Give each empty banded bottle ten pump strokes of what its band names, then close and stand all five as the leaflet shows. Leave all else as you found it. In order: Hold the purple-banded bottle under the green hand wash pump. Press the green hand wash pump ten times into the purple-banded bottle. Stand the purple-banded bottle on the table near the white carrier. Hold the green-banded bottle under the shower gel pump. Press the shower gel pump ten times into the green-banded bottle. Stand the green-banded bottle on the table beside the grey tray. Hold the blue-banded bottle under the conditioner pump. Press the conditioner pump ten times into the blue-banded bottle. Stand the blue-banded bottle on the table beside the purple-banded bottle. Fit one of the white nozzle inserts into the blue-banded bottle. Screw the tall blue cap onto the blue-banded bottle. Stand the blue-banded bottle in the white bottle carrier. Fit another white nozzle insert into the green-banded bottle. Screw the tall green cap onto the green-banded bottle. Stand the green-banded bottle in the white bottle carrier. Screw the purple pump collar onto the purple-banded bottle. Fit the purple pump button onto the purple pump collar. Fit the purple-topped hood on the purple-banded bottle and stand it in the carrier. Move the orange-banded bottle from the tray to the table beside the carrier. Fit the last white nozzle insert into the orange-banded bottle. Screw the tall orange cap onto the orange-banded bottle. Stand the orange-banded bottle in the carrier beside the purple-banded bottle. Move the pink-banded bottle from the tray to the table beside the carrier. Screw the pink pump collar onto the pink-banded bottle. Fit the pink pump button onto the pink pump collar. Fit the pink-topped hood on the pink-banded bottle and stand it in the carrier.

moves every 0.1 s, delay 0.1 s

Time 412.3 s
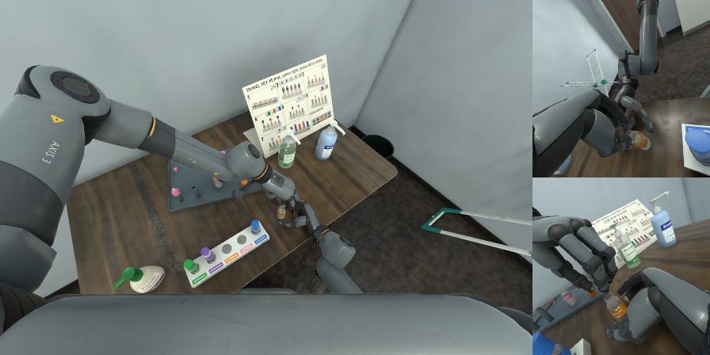C557 R515672322412541524526500596054t517512623i527582625m506582624r487540566e572616212 L512654324507600502404506526018t517469623i525434624m506435624r487459566e425549311 E500557

L471509539501474499500t500505502i500500501m500499501r500500501
L466511545501469499500t500505501r500500501
L465512547501467499500
L465511547501467499500
L465511548502467499500
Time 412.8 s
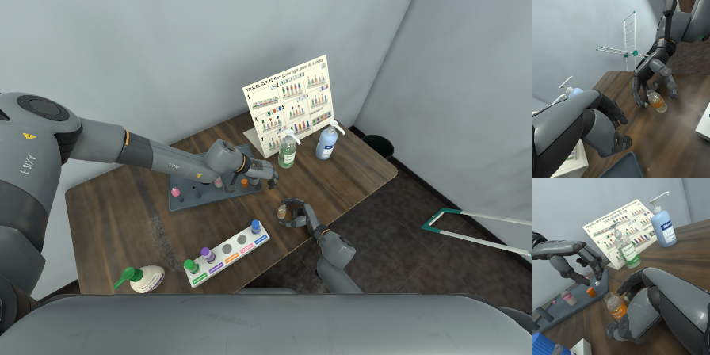C557 R515672322412541524526500596054t517512623i527582625m506582624r487540566e572616212 L497658346506600506403508476020t517471623i525434625m506435625r487460566e412556305 E500557

L466511546502469499500
L469511542502471500500
L476508533502477500500
L486505521501486500500
L493502512501492500500
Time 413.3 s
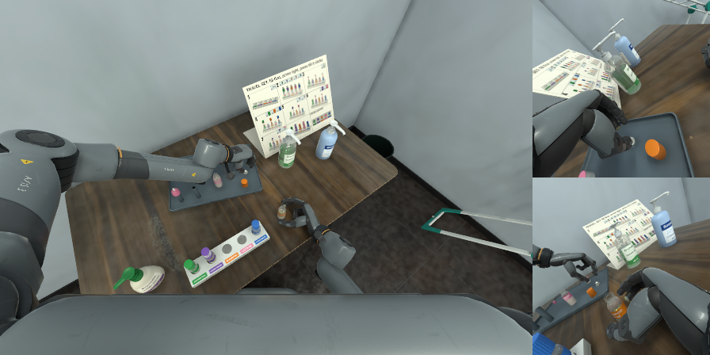C557 R515672322412541524526500596054t517512623i527582625m506582624r487540566e572616212 L479664369503599510430509429021t517472623i525435625m506435625r487460566e407567299 E500557

hold
hold
hold
hold
hold
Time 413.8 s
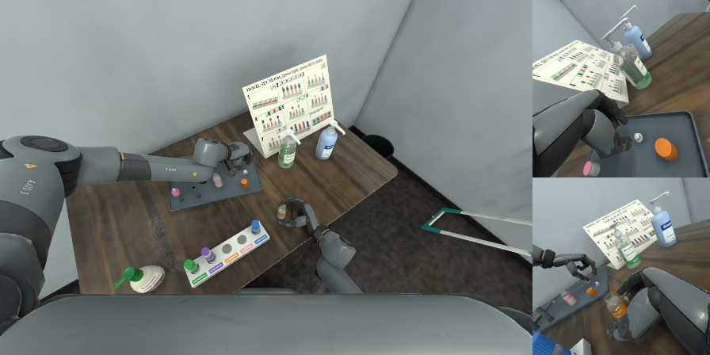C557 R515672322412541524526500596054t517512623i527582625m506582624r487540566e572616212 L478664372503599511435510424021t517472623i525435625m506435625r487460566e407569298 E500557

hold
hold
hold
L501506497
L503512495e503509498
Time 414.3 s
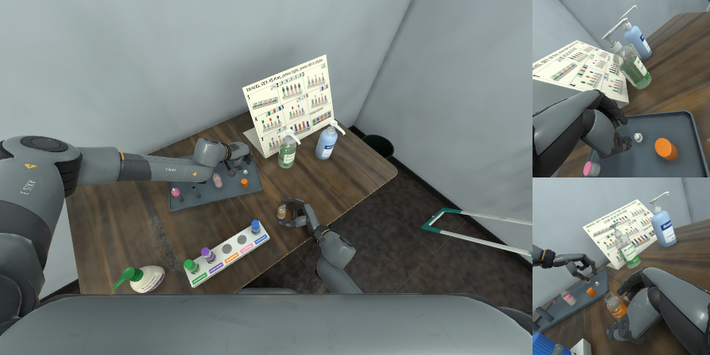C557 R515672322412541524526500596054t517512623i527582625m506582624r487540566e572616212 L478664372503599511435510424021t517472623i525435625m506435625r487460566e407569298 E500557

L503516495e505513498
L502518497
L501516498
L500511500
L500506500
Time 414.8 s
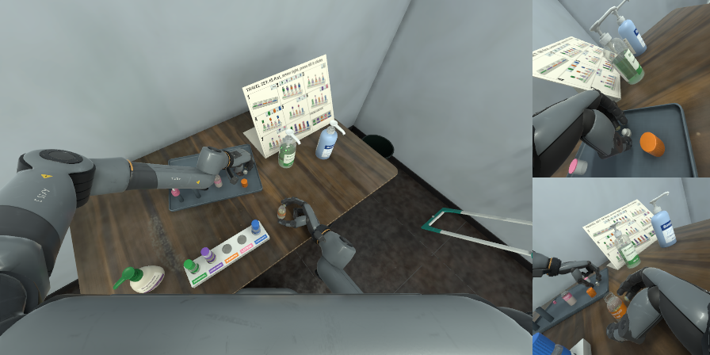C557 R515672322412541524526500596054t517512623i527582625m506582624r487540566e572616212 L478673370502599511435510424021t517472623i525435625m506435625r487460566e409576297 E500557

hold
hold
Lt500497500i500505499m500503499
Lt500495500i499507499m500506499
Lm500505500
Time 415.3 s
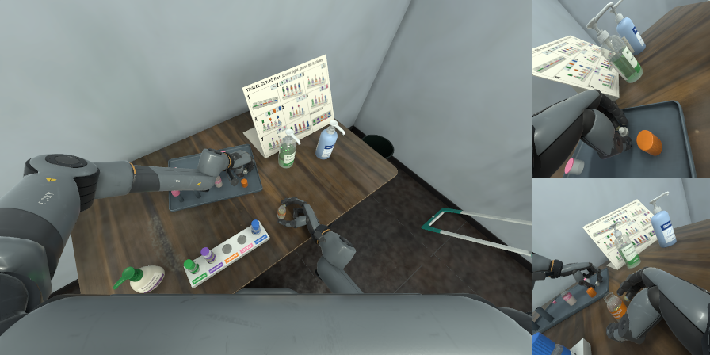C557 R515672322412541524526500596054t517512623i527582625m506582624r487540566e572616212 L478674370503599511435510424020t517472623i525436625m506435625r487460566e410577296 E500557

Lt500496500i500504500m500504500
Lt500496500i500504500m500504500
Lt500496500i500504500m500505500
Lt500499500i500499500m500501500
Lt501494498i500502499m500502498r500500499
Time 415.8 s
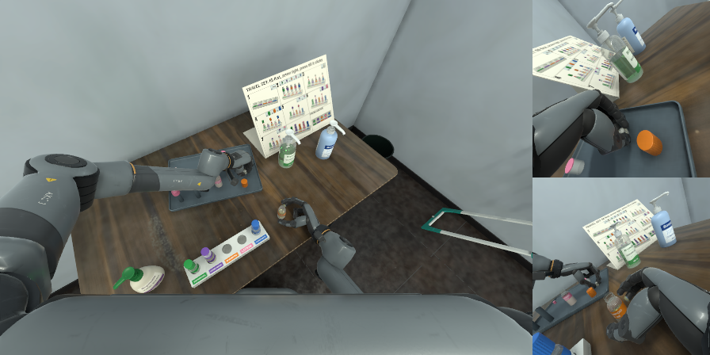C557 R515672322412541524526500596054t517512623i527582625m506582624r487540566e572616212 L479674370503599511435510424007t517466624i524443625m506442625r487460566e410577296 E500557

Lr500500498
Lt501493498i500504499m500504498r500500497
Lt500495499
Lr500499498
Lm500503499r500499498
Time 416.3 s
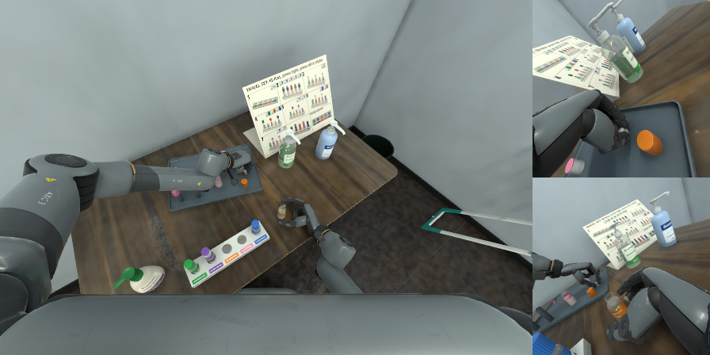C557 R515672322412541524526500596054t517512623i527582625m506582624r487540566e572616212 L478674370503599511435510424005t517464623i524444624m506442624r487460564e410577296 E500557

hold
hold
L500492500
L501485500
L504483496500501500500t501494498m500503499
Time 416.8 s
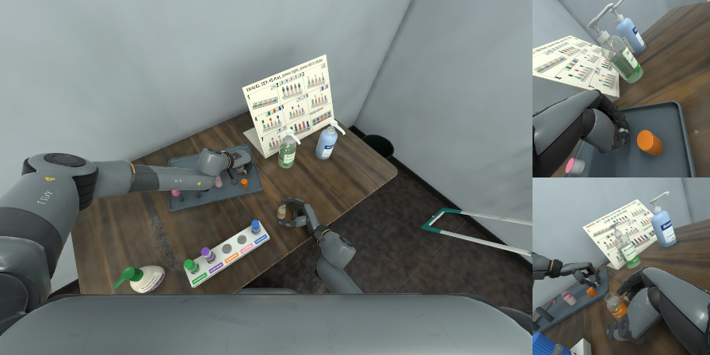C557 R515672322412541524526500596054t517512623i527582625m506582624r487540566e572616212 L478673370502599511435510424004t517464623i524444624m506443624r487459562e409576296 E500557

L508484489500502500500
L517485477500503500500t501493498i500503499m500504499r500500498
L527486464500504500500
L533485455500504500500r500499498
L537483451500505500500e499493502
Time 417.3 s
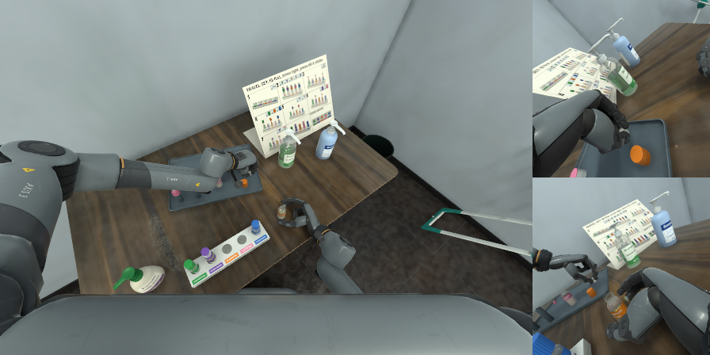C557 R515672322412541524526500596054t517512623i527582625m506582624r487540566e572616212 L486664360503599511432510427003t517463623i524444624m506443625r487459560e405570297 E500557

L538482450500505500500e503492505
L538483450499505500500e506495506
L536484451499505500500e510499507
L532485457500504500500e511501507
L524490468500503500500
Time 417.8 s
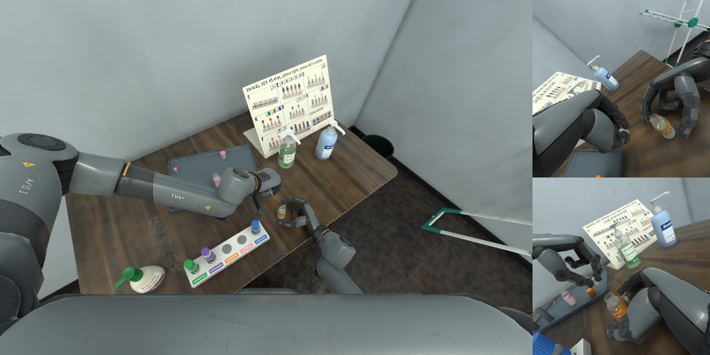C557 R515672322412541524526500596054t517512623i527582625m506582624r487540566e572616212 L506655333504599511426510434003t517463623i524444624m506443625r487458559e407568299 E500557

L514497480500503500500
L507505490
L502511497499501500500
L500508500
L500503500
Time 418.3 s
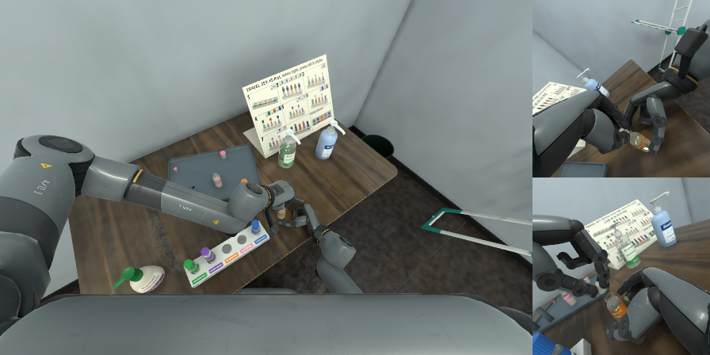C557 R515672322412541524526500596054t517512623i527582625m506582624r487540566e572616212 L513654322505599511423510437003t517463623i524444624m506443625r487458559e411571300 E500557

hold
hold
hold
hold
hold
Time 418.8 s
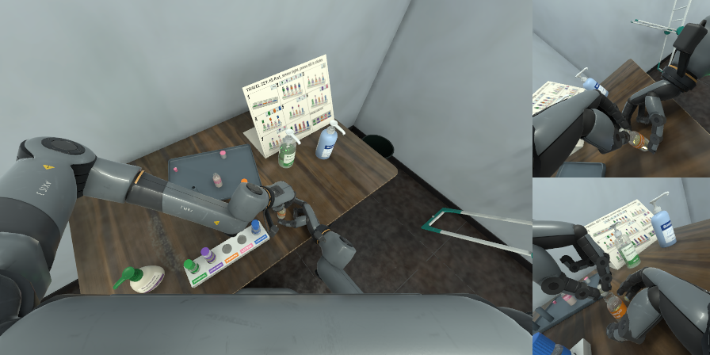C557 R515672322412541524526500596054t517512623i527582625m506582624r487540566e572616212 L513655322505599510423510437003t517463623i524444624m506443625r487458559e411571300 E500557

hold
hold
L500502501499500500500
L501505502
L501506501499500501500
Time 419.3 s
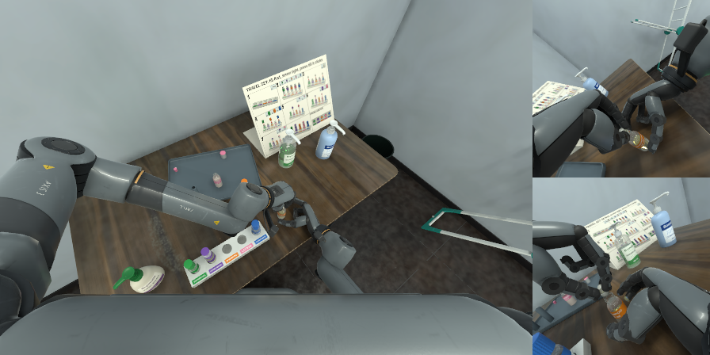C557 R515672322412541524526500596054t517512623i527582625m506582624r487540566e572616212 L513656322505599510423510437003t517463623i524444624m506443625r487458559e411571300 E500557

L500506500
L500504500
Lt501492498i500504499m500505498
hold
Lt501490497i500505499m500506497
